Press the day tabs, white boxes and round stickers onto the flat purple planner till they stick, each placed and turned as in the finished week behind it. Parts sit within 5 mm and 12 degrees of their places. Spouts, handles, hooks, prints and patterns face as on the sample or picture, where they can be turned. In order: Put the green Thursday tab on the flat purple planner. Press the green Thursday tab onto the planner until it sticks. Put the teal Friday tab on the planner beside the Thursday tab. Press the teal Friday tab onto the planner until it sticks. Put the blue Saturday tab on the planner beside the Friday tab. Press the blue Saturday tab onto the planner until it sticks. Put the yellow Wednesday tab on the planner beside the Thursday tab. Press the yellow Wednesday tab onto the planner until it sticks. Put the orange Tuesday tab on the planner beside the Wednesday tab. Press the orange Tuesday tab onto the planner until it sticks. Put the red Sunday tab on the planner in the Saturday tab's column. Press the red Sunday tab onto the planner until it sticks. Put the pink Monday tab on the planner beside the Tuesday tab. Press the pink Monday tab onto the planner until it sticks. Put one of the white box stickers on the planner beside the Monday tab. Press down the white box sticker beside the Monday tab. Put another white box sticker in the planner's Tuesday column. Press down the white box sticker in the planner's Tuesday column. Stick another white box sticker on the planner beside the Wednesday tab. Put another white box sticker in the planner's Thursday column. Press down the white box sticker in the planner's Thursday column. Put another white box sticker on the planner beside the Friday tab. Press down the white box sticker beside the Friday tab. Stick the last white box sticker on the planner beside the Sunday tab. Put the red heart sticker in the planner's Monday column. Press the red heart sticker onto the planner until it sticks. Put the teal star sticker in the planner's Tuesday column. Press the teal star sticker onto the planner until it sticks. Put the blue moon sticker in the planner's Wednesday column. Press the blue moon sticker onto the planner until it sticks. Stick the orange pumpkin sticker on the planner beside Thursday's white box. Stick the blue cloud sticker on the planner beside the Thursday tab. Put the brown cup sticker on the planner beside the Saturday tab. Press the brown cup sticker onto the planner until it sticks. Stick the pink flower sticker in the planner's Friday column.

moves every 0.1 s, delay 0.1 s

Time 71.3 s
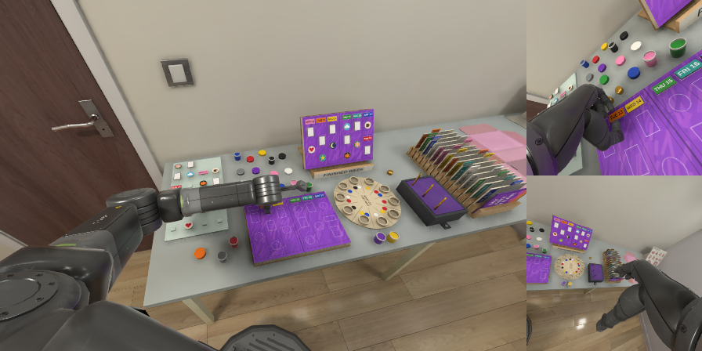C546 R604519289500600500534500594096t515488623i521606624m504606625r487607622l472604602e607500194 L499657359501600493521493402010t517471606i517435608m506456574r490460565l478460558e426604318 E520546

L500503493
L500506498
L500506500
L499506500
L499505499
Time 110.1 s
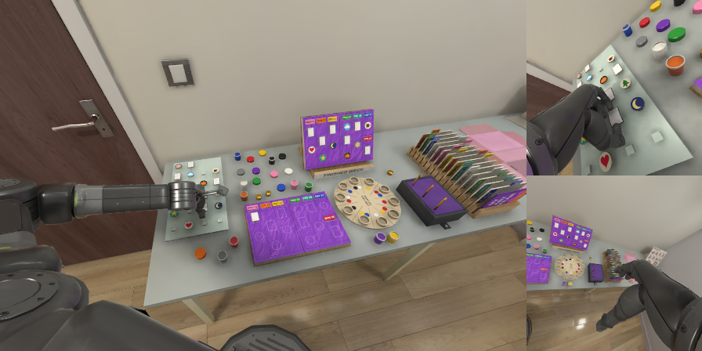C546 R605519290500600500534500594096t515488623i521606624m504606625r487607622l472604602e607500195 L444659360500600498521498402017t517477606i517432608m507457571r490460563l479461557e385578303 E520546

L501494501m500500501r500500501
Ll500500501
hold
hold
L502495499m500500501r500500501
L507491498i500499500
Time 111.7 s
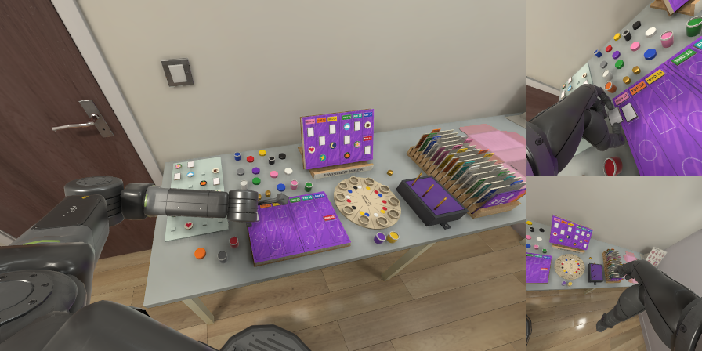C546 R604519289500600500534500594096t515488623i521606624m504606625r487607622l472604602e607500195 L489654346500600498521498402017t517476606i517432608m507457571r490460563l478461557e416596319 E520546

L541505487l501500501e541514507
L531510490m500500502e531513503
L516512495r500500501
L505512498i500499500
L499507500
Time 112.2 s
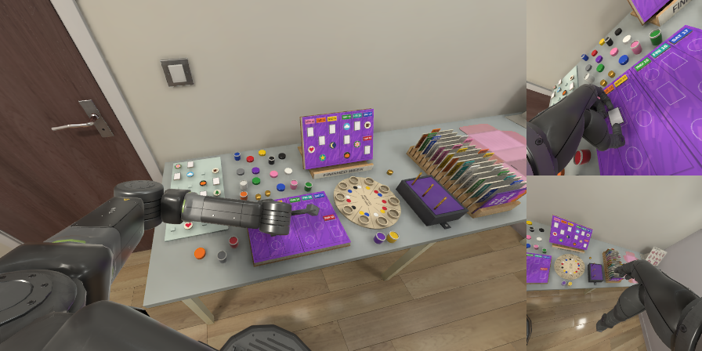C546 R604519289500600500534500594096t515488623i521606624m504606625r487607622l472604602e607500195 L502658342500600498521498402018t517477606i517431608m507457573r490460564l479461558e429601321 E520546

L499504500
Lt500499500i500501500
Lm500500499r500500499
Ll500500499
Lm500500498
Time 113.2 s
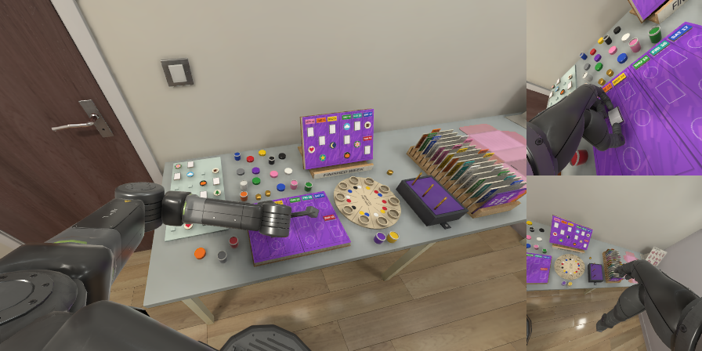C546 R604519289500600500534500594096t515488623i521606624m504606625r487607622l472604602e607500195 L502659342500600498521498402017t517476606i517432608m507457571r490460564l479461557e429601321 E520546

hold
Li500499500m500500501
hold
hold
L500499500
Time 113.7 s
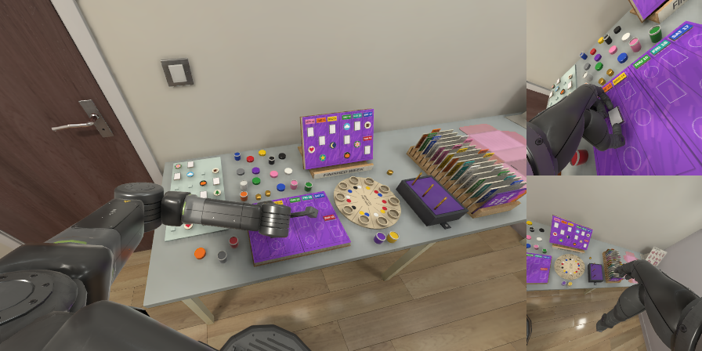C546 R604519289500600500534500594096t515488623i521606624m504606625r487607622l472604602e607500195 L502659342500600498521498402018t517477606i517431608m506457573r490460564l479461558e429601320 E520546

L501499500t500501500i500498500m500500501r500500501l500500501
L501500500t500503500i499496500
L500501500i499496500m500500502r500500502
Lr500500501
Ll501500501
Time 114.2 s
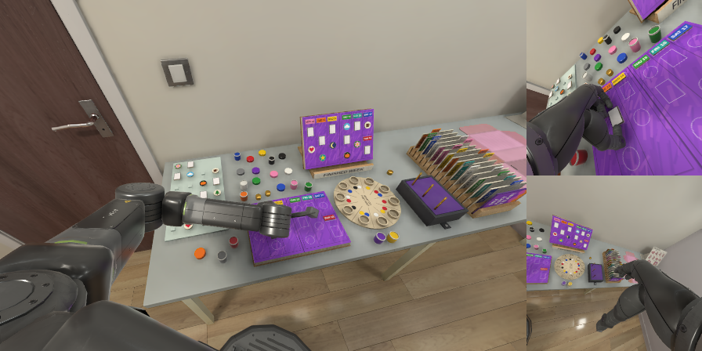C546 R604519289500600500534500594096t515488623i521606624m504606625r487607622l472604602e607500195 L503660342500600498521498402023t517480606i516427608m506457574r490460566l478461559e429602320 E520546

L499498500
L499497500
L500494500499500500500
L500491498498500499500
L502492489496500499500
L503496481494500499500
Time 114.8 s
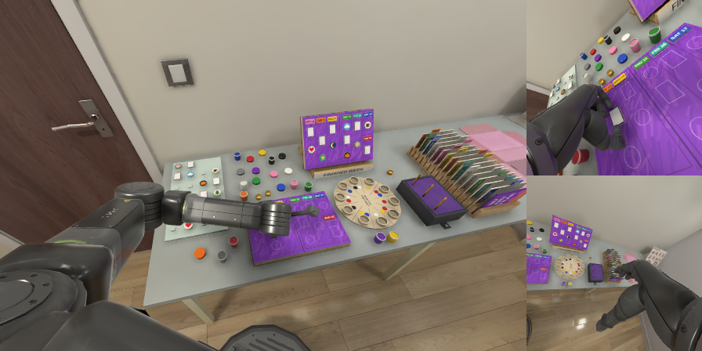C546 R604519289500600500534500594096t515488623i521606624m504606625r487607622l472604602e607500194 L503657341501600496521496402023t517480606i516426608m506457575r490460566l479461560e429601321 E520546

L504501481
L502503490
L500505496
L499506500
L499506500
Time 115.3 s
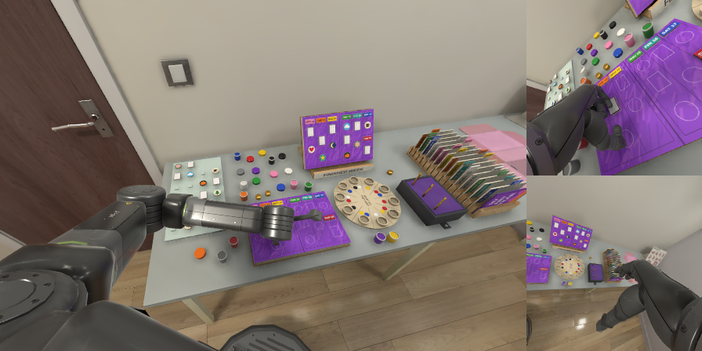C546 R604519289500600500534500594096t515488623i521606624m504606625r487607622l472604602e607500195 L504658335501600492521491403023t517480606i516426608m506457575r490460566l479461560e430603320 E520546

L499505500
L500504500
Li500499501
Li500498501
hold
Li500498502
L499500500
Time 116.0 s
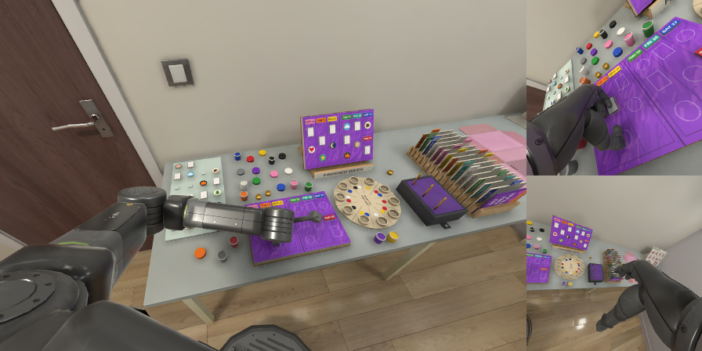C546 R604519289500600500534500594096t515488623i521606624m504606625r487607622l472604602e607500195 L504659336502600493521492403023t517480606i517427606m506457575r490460566l479461560e430604320 E520546

L499495500i499497503e499495503
L493489504
L483485511
L470486518500500500500i500501499
L460491525501500500500
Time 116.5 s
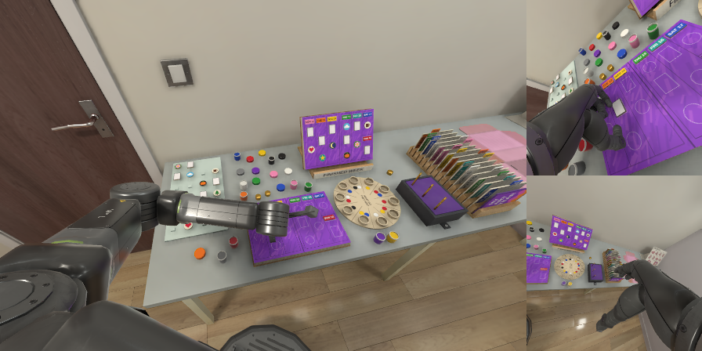C546 R604519289500600500534500594096t515488623i521606624m504606625r487607622l472604602e607500194 L498654339501600492521492403024t517480606i516424609m506457575r490460566l479461560e423599320 E520546

L454496528502500500500e457479494
L452499530i500501499
L452499530501500500500
L453499529501500500500
L452499529
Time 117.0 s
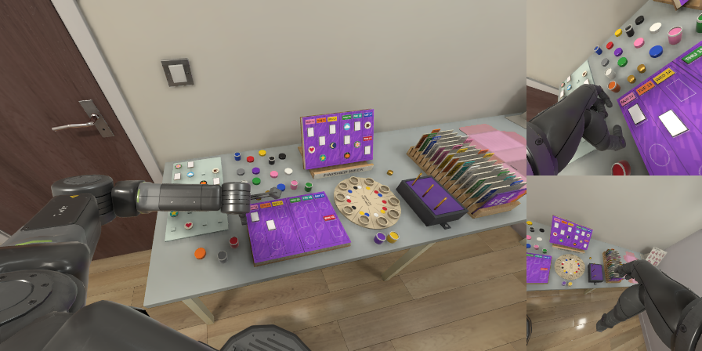C546 R605519289500600500534500594096t515488623i521606624m504606625r487607622l472604602e607500194 L476653353501600494521494402024t517480607i516426607m506457575r490460566l479461560e404590315 E520546

L452500529502500501500e469479486
L453500530e473479487
L453499530502500500500
L455500529
L457503527502500500500
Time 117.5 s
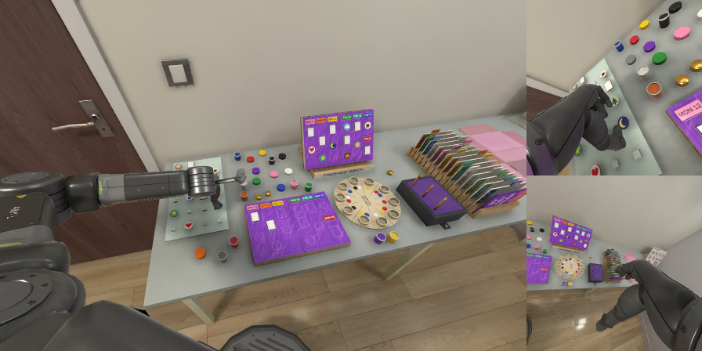C546 R605519290500600500534500594096t515488623i521606624m504606625r487607622l472604602e607500194 L452654368501600496521496402024t517480607i516426607m506457575r490460566l479461560e391580308 E520546

L465508521
L475515515
L486517509
L495515504
L500509501
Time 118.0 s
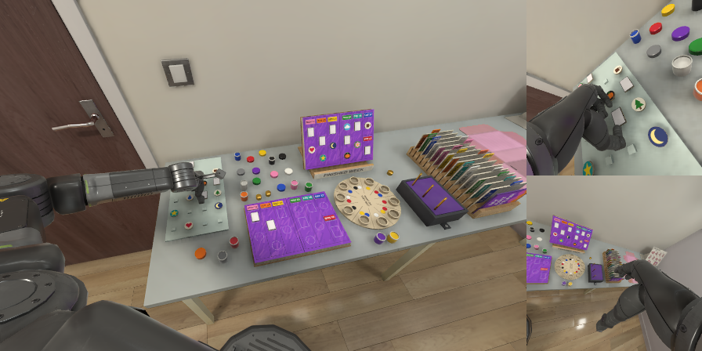C546 R605519290500600500534500594096t515488623i521606624m504606625r487607622l472604602e608500194 L441660375501600497521497402024t517480607i516426607m506457575r490460566l479461560e388580306 E520546

L501505500
L500503499
hold
hold
hold
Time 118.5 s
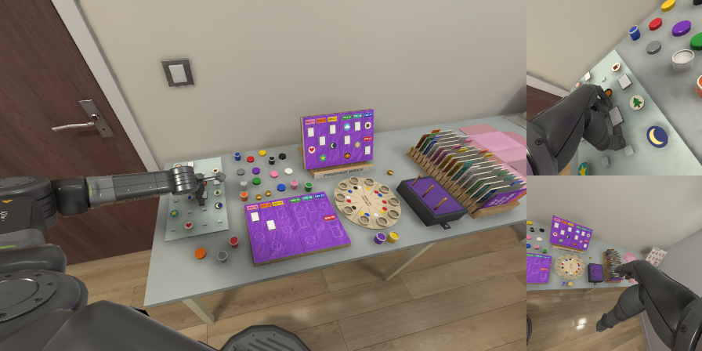C546 R605519290500600500534500594096t515488623i521606624m504606625r487607622l472604602e607500194 L441662375501600498521498402024t517480607i516426607m506457575r490460566l479461560e389581306 E520546

hold
hold
L501499500
hold
hold
L501499501t500496500i500505500
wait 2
Lt500501500i500501500
Lt500500499m500500498r500500498l500500499
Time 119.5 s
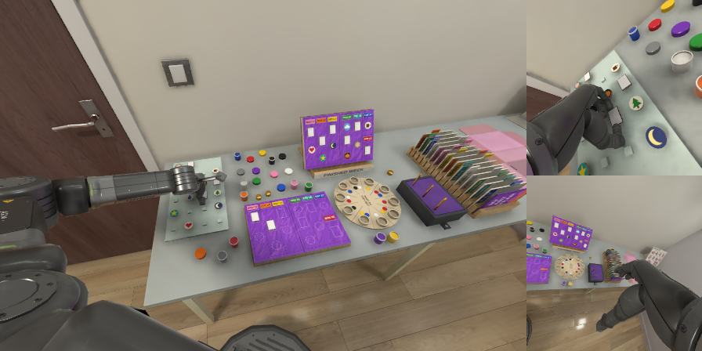C546 R605519290500600500534500594096t515488623i521606624m504606625r487607622l472604602e607500195 L441662375501600498521498402019t517478607i517431607m506457575r490460566l479461560e389581306 E520546

Lt500499500i500501500m500500497l500500498
Lt500498500r500500497
Lt500498500m500500498l500499498
Lt500498499m500500498r500499498
L500499500i500502499
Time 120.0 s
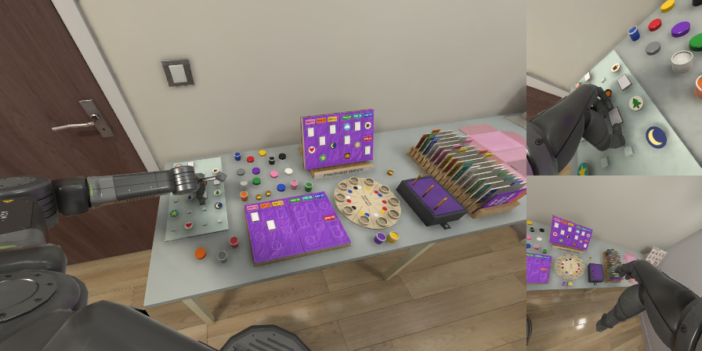C546 R605519290500600500534500594096t515488623i521606624m504606625r487607622l472604602e607500194 L441662375501600498521498402017t517477606i517431608m507457571r490460563l479460557e389581306 E520546

L500498500i500501500
L500497500
L501495500m500500501
L501494500r500500501
L501491500l500501501
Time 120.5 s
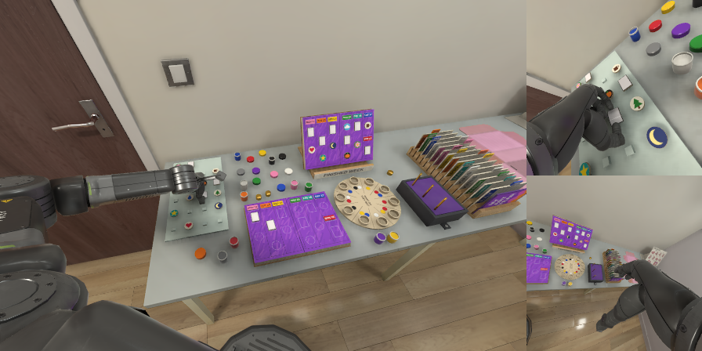C546 R605519290500600500534500594096t515488623i521606624m504606625r487607622l472604602e607500194 L441660375501600498521498402016t517476606i517432608m507457571r490459563l479460557e389581306 E520546

L500489500m500500501
L500490500r500500501
L500494500m500500501
hold
Lm500500501
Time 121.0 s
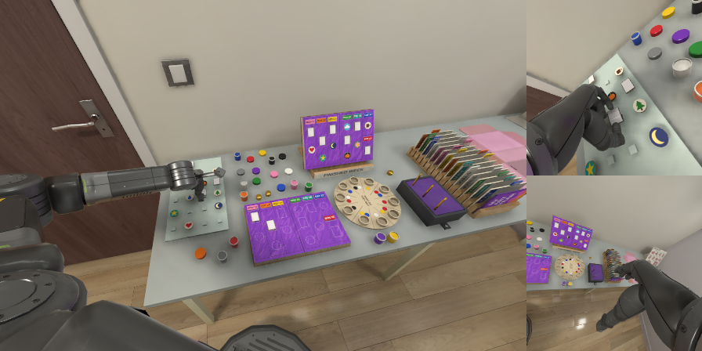C546 R605519290500600500534500594096t515488623i521606624m504606625r487607622l472604602e607500194 L441657375501600498521498402016t517476606i517432608m506457573r490459564l478461558e388579306 E520546

Lr500500501
L501499500
L503495499l500500501
L508491498
L521490494e507500508
L535493490
L547496487
